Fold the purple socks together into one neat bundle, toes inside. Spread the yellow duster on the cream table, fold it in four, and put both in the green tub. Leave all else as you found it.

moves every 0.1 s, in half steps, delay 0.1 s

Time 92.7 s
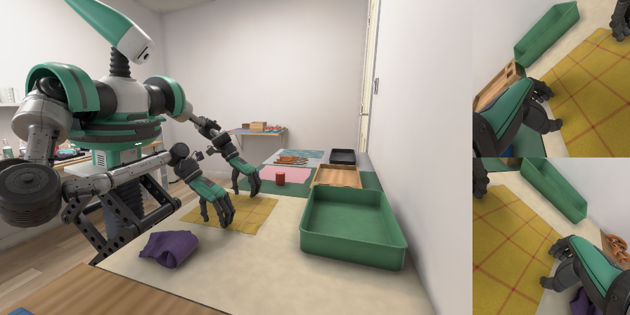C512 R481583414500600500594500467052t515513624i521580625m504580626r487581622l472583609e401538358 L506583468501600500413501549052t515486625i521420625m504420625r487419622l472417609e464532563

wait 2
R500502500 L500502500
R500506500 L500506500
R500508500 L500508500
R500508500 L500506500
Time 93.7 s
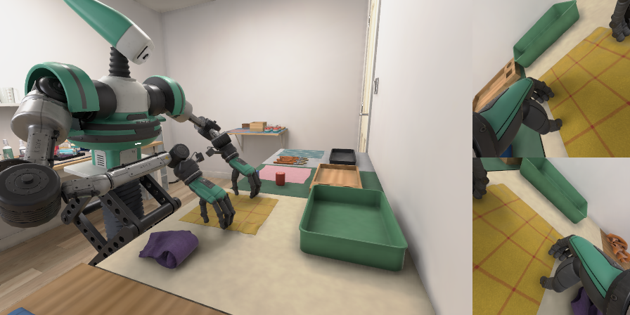C512 R481584414500600500594500467050t515514624i521579625m504579625r487579622l472582609e401538358 L506584468501600500413501549050t514486624i521422626m504421625r487421622l472419609e463532563

R500508498i500495500m500495500r500495500l500496500 Li500505500m500505500r500505500l500506500
R500508498t501505500i500495500m500495500r500495500l500496500 Lt501495500i500505500m500505500r500505500l500506500
Rt501505500i500495500m500495500r500495500l500496500 L502506500i500505500m500505500r500505500l500506500
Ri500495500m500495500r500495500l500496500 Lt501500500i500506500m500505500r500505500l500505500
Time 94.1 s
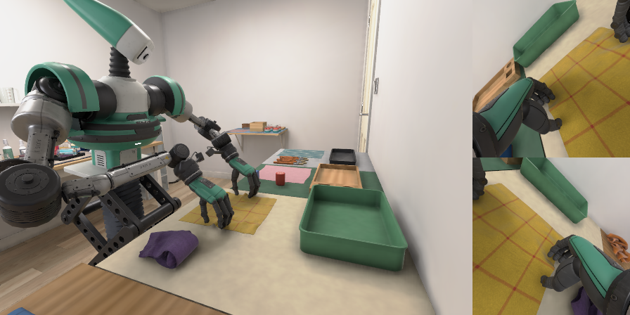C512 R481584414500600500594500467042t514515624i521572625m504573625r487573622l472576609e401538358 L505584468500600500413500549042t514485624i521428626m504428625r487427622l472427609e463532563

Rt501506500i500495500m500495500r500495500l500496500 Li500506500m500505500r500505500l500505500
Ri500494500m500495500r500495500l500496500 Li500506500m500505500r500505500l500505500
Rt500506500i500494500m500495500r500495500l500495500 Li500506500m500505500r500505500l500505500
R500506498t500507500i500494500m500495500r500495500l500495500 Li500506500m500505500r500505500l500505500
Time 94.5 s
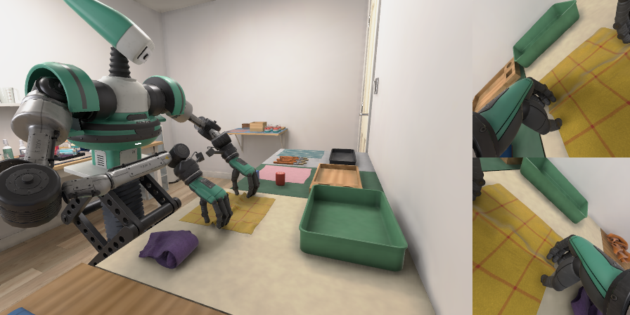C512 R481584414500600500594500467034t515517625i521566626m504567625r487566622l472571609e401538358 L506584468501600500413501549036t514485624i521435626m504434625r487434622l472434609e463532563

Ri500494500m500495500r500495500l500495500 L500508500i500506500m500505500r500505500l500505500
Rt501507500i500494500m500495500r500495500l500494500 Li500506500m500505500r500505500l500505500
R502508500t501507500i500494500m500495500r500495500l500494500 Li500506499m500505500r500506500l500505500
Rt501508499i500494499m500495500r500495500l500494500 Li500507499m500505500r500506500l501505500
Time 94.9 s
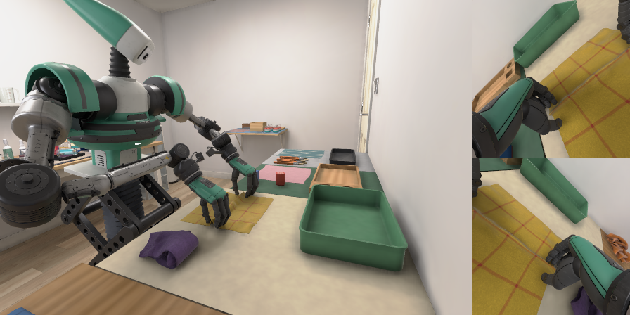C512 R481584414500600500594500467023t514522625i521559626m504560625r487560622l472564609e401538358 L506584468501600500413501549030t514486624i521442626m504440625r487440622l472440609e463532563

Rt501509499i500493499m500495500r500495500l500494500 L500506500i500506500m500505500r500506500l501505500
Rt501508500i500494500m500495500r500495500l500494500 Lm500505500r500506500l500505500
Rt501506500m500495500r500495500l501494500 L500508500i500505499m500505500r500506500l500505500
R500508498t501506500i500495499m500495500r500495500l501494500 Li500505499m500505500r500506500l500505500
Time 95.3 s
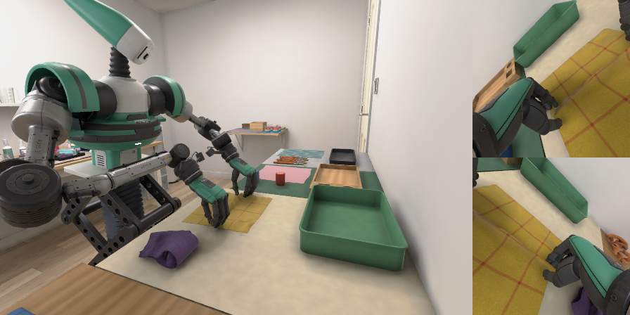C512 R481584415500600500594500467009t514528625i521551626m504554625r487554622l472556610e401538358 L506584468501600500413501549023t514486624i521449626m504447625r487448622l472446609e463532563

Rt501508500m500495500r500494500l500494500 Lm500505500
Ri500497499m500495500 L500506500t501495500i500501500m500502500
R500508498 Lt501481498i499504498m501502499l500501500
Rt501515495i499493497m501497498 Lt503469493i498511495m501504497
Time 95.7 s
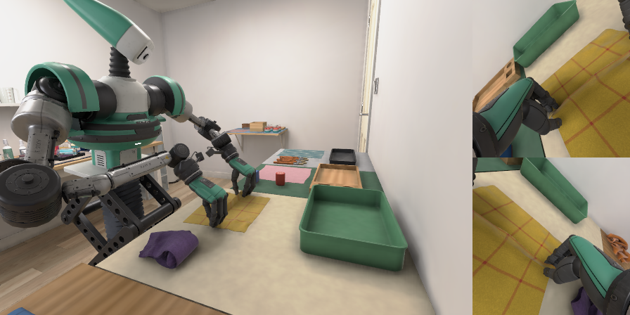C512 R481584415500600500594500467000t515533625i521548625m504548625r487547622l472550610e401538358 L506584468501600500413501549016t514484624i521453625m504452625r487453622l472451609e463532563

R502508498t503526490i498487494m501494496 L502508500t504463488i498515492m501508496
R502506498t504534484i498483491m501492495 Lt503473490i499513493m500507497
Rt504533485 Li500514493m500506498
Ri497483492 Lt503473490m501506498
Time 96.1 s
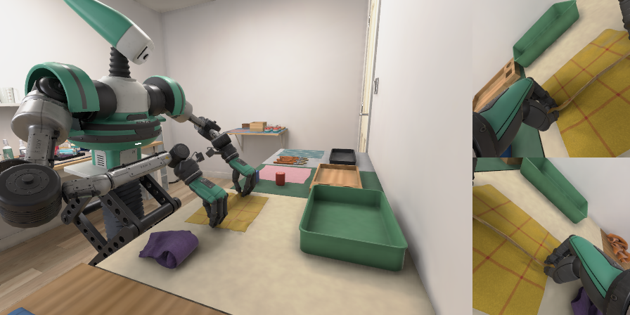C512 R481584414500600500594500467000t515536624i521548625m505547625r487547622l472550610e401538358 L506584468501600500413501549000t515469623i521455624m504456623r487453622l472451609e463532563

Lt503472490
Lt503472489
hold
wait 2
R502494498 L502494500
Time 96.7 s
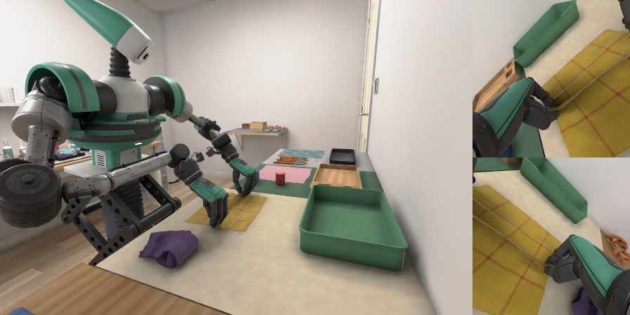C512 R481584414500600500594500467000t515536624i521548625m505547625r487547622l472550610e401538358 L506584468501600500413501549000t515468623i521454624m507456624r487453622l472451609e463532563

R506480496 L506480498
R513456493 L514456495
R519436490 L519436492
R527424486500498500500 L529422488
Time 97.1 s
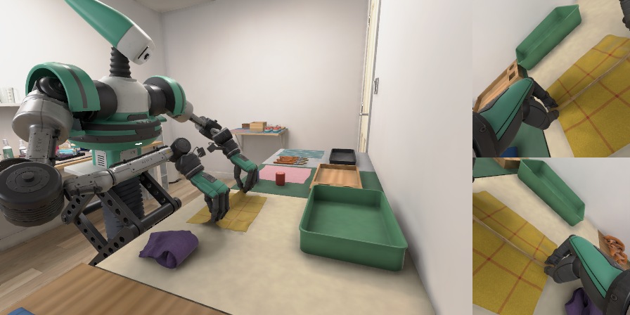C512 R483578413500600500594500467000t515536624i521548625m505547625r487547622l472550610e402537358 L508578467501600500413501549000t516468623i521454624m507456624r487453622l472451609e465531563

R539418481 L539416483500498500500
R552414474500498500500e542464495 L552414478
R562416471500498500500 L562418473502498502500
R570428466500498500500 L570430468
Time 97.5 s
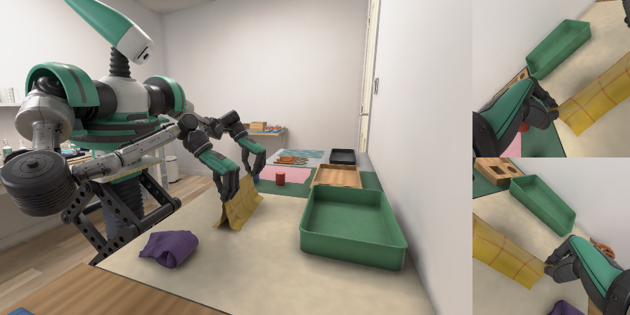C512 R492561409500600500595500468000t515536624i521548625m505547625r487547622l472549610e409532357 L517561463500600499412501548000t516468623i521454624m507456624r487453622l472451609e471530557

R573446464500498500500 L572446466
R577466462 L577466464
R579484462 L579484464
R579496462 L578496466
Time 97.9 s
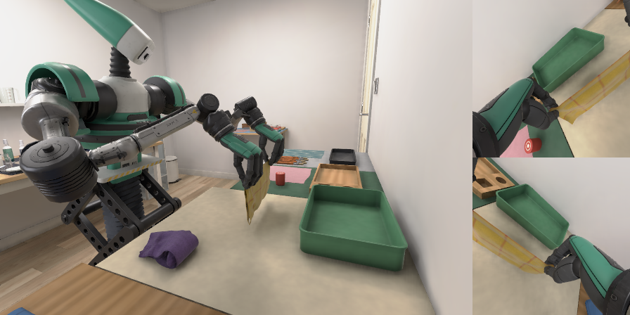C512 R508551401500600500595500469000t515536624i521548625m505547625r487547622l472549610e418526359 L532551456499600500412499547000t516468623i521454624m507456624r487453622l472451609e480530544

R570502466500500498500 L568502469500498496500
R540514479498500494500e508496503 L539514483498498494500
R506528494497500490500 L504528498495500490500
R465536511495500486500 L465536517493500487500
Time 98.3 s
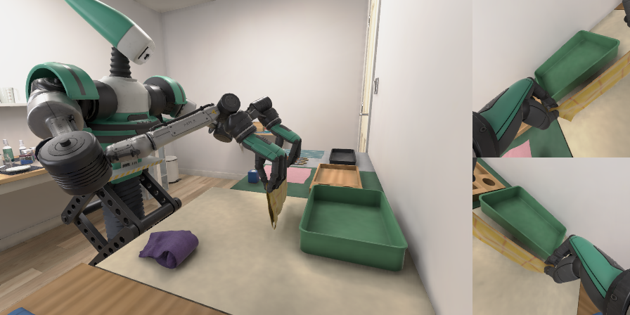C512 R519553396501600499595499469000t515536624i521548625m505547625r487547622l472550610e423524362 L543553451501600499412501547000t516468623i521454624m507456624r487453622l472451609e485530534

R436538525495500482500 L436538529491500485500e456514572
R418540533494500480500 L421538536491498485500e448506584
R416538533495500482500 L417538537491498483500
R416542533495500484500 L419540537491500485500
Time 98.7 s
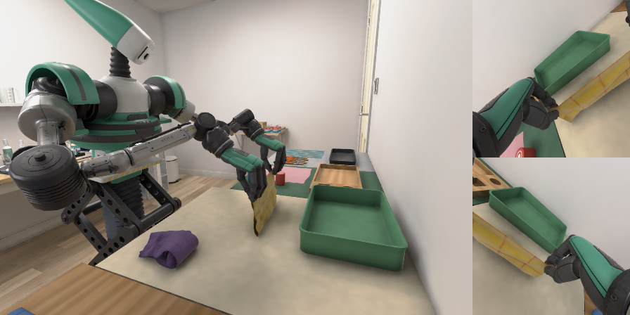C512 R507560401514599496594486469000t515536624i521548625m505547625r487547622l472550610e413529358 L531560456512599493412514546000t516468623i521454624m507456624r487453622l472451609e477533547

R420544532495500482500 L421542536491500485500
R422548532495500482500e441522493 L423546536493498485500
R424548530495502484500e446520496 L422548534493498487500
R428548528495502488500e450520500 L428548532493500489500
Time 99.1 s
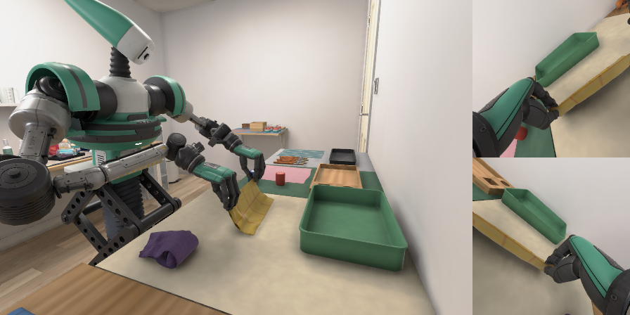C512 R491569408526596492591472470000t515536624i521547625m505547625r487547622l472549610e399535355 L515569463524596488415527545000t516467623i521454624m507456624r487453622l472451609e465532562

R434548525495500490500e454520504 L434546529493500491500
R442544523498500494500e460516503 L442544525
R451538520500500496500e468514505 L452538522500500498500
R465526513e480508504 L465526517
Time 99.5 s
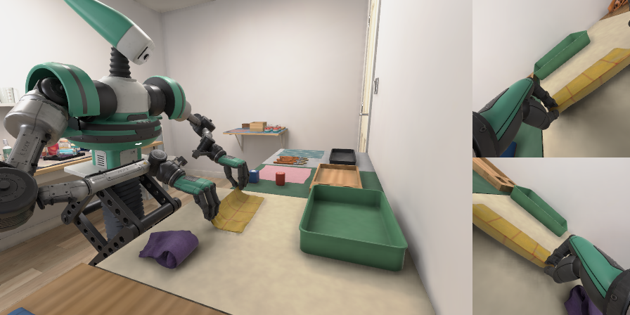C512 R478578413532594490589466471000t515536624i521547625m505547625r487547622l472549610e390539356 L501578468530594484417534544000t516467623i521454624m507456624r487453622l472451609e455529571

R477518508t504531486m500492496 L479516510500500500500t503474490
R488508503t503521491i499492496m499499498r500506501l499505500 L490508505t502481494i499505498m498498499r500495500l499495501
Rt501502498i500509501m499513501r499517502l499512501 Lt500497499i500490501m498486501r499485500l498487501
Rt500488500i500520501m499519502r500519501l500519500 L500500502t499509501i500480501m498478501r499481501l500480500
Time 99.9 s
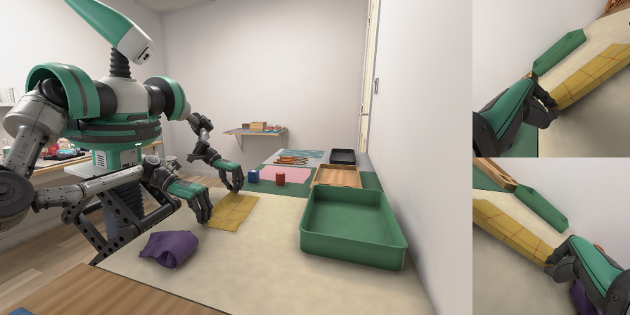C512 R473582415533594490589465471000t515537624i521549625m504548624r487550622l472552610e386540356 L497581470530594484417534544000t516466623i520452625m506454624r487450622l472448610e453528573

Rt500485501i500518501m500516501r501516499l500514500 Lt499513502m498480501r500483500l500485500
Rt500486501i500515499m500512499r501510499l500510499 Li500484500r501490499l501493499
Rt500495500i500506499m500506499r500504499l501506499 Lt500504500i500493500m500494500l501495499
Lm500498500
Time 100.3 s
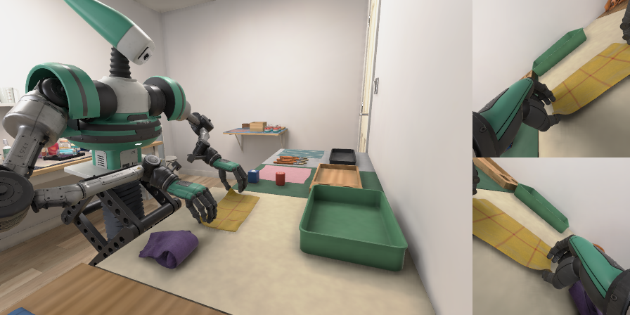C512 R473582415533594490589466471030t515524624i521569625m504568625r488570622l471570610e386540356 L497581470530594484417534544030t515476625i521431625m504432625r487431622l472431610e453528573

hold
hold
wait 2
R500490500500500506500t500496500i500504500m500504500r500505500l500504500 L500490500502500504500t500504500i500496500m500496500r500496500l500496500
R500478500503500512500 L500478500505500510500
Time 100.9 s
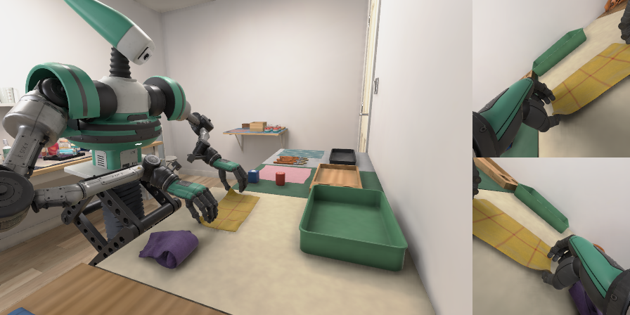C512 R473582415533594490589466471032t515523624i521570625m504570625r487570622l472573609e387540356 L497581470530594484417534544031t515476624i521430625m504430625r488430621l472428609e453528573

R502464502505496518500 L502464502509500515500
R502458506506492524500t500497500i500502500m500503500r500502500l500502500 L508458503512502519500t500503500i500498500m500498500r500498500l500498500
R505464512504484522500t500493500i500507500m500508500r500507500l501505500 L514460505511504517500t500505500i500496500m500496500r500496500l500496500
R509476515499474516500t500491500i500508500m500509500r500508500l500509500 L521468508509504513500
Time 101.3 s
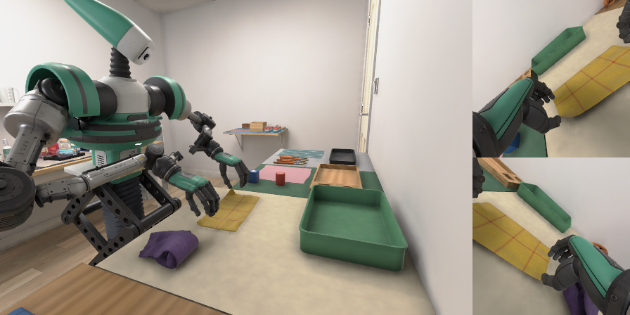C512 R473575415522597493593477472040t515519624i521574625m504574625r487575622l472577609e390538355 L498575471520597489414523546039t515480624i521426625m504426625r487426621l472424609e457525572

R513488517499466508500 L525476512505504508500
R516496519498462506500 L531482514502504506500
R516500519498462504500 L535486513502504504500
R518500521498462504500e511478487 L537488513502504502500
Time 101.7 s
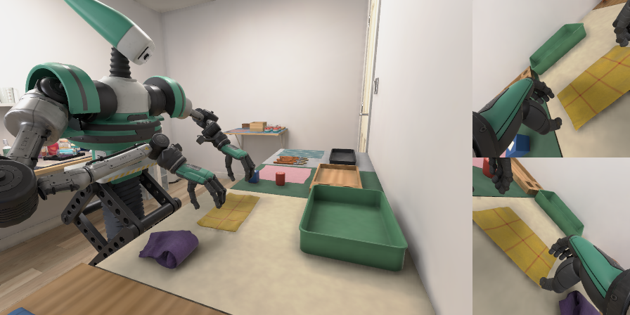C512 R475572419514599497599486494057t515511624i521582625m504583625r487583622l472585609e393534353 L503570473513599493414515549047t515484624i521422625m504423625r487422621l472420609e460520573

R518500521498460504500e515476489 L535486513502506502500
R516498521498460504500e515478491 L535488515502506502500
R516500521498462504500e518482495 L535486513502504502500
R516498521498462504500 L535486513502504504500
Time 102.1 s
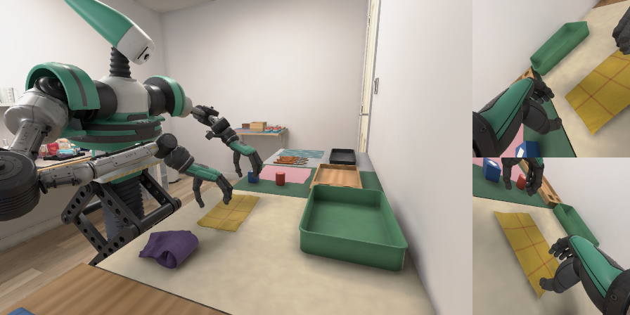C512 R479573423511599499597489522057t515511624i521582625m504583625r487583622l472586609e397530351 L510567476511599494416512552047t515484624i521422625m504423625r487422621l472420609e462515574

R516498521498460504500 L535486513502504504500
R516500521498460504500 L535488513500506502500
R518500519498462504500 L535486513500506502500
R518498521498462504500 L535486513502504502500
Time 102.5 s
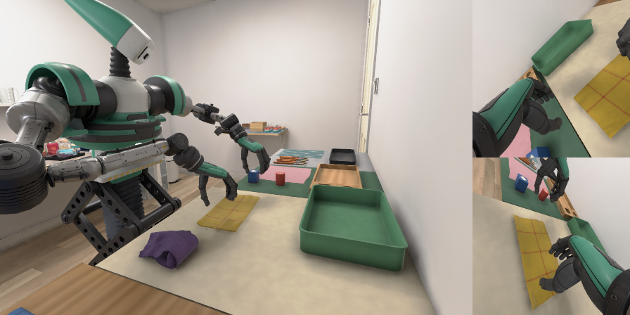C512 R482573428508600500587493548057t515511624i521582625m504583625r487583622l472586609e402527351 L517564479508600495417510555047t515484624i521422625m504423625r487422621l472420609e463512574

R516498521498462504500 L535486513502504502500
R516500521498460504500 L535488513502504504500
R516500521498460504500 L535486513502504504500
R516498521498462504500 L535486513502506502500
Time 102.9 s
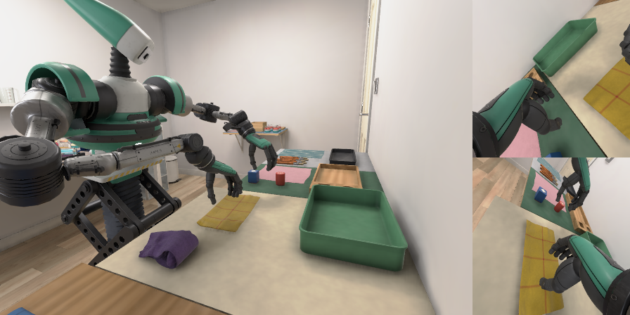C512 R486573432505600501571496571057t515511624i521582625m504583625r487583622l472586609e409524353 L525561482506600496419507558047t515484624i521422625m504423625r487422621l472420609e464511574

R516500521498462504500 L535486513502506502500
R516502519498462504500 L533486511502504502500
R513512517498468504500 L529488510502502502500
R511522513500476502500 L523492508502502502500
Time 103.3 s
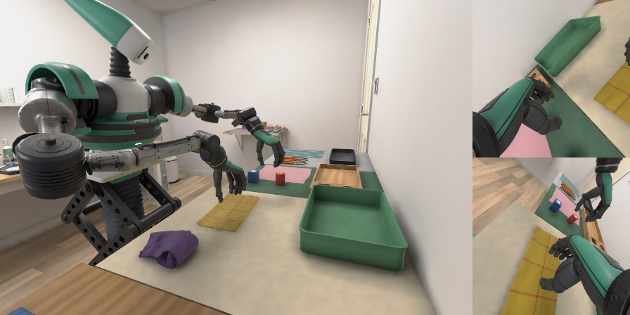C512 R489573436502600501549499587057t515511624i521582625m504583625r487583622l472586609e417523357 L532558484504600497421505561047t515484624i521422625m504423625r487422621l472420609e466512572

R505536508500486502500 L512496505
R502542502 L504496502
R500536500500498500500
R500524500
